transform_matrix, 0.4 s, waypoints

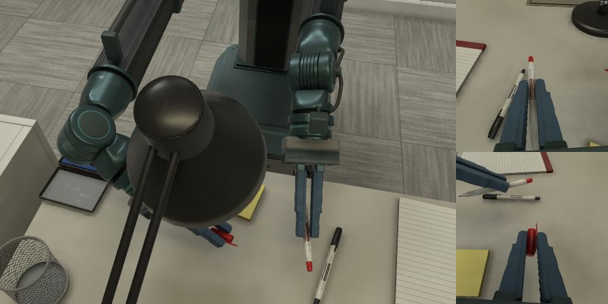R 943 33 84, 17 81 -56, 97 -24 -6, 13. L 909 161 84, 81 12 -57, 18 -98 5, 9. Camera 1227 105 659, -60 -12 -79, -20 98 0
right matrix: 0.186 0.968 0.168 0.943 0.535 -0.243 0.809 0.033 0.824 -0.060 -0.563 0.084; gripper: 0.013
left matrix: 0.550 0.185 0.814 0.909 0.146 -0.982 0.124 0.161 0.822 0.051 -0.567 0.084; gripper: 0.009

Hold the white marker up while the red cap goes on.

right matrix: 0.525 0.845 0.105 0.896 0.397 -0.352 0.848 0.057 0.753 -0.403 -0.520 0.094; gripper: 0.000
left matrix: 0.394 0.462 0.795 0.893 0.512 -0.828 0.228 0.174 0.763 0.317 -0.563 0.085; gripper: 0.000
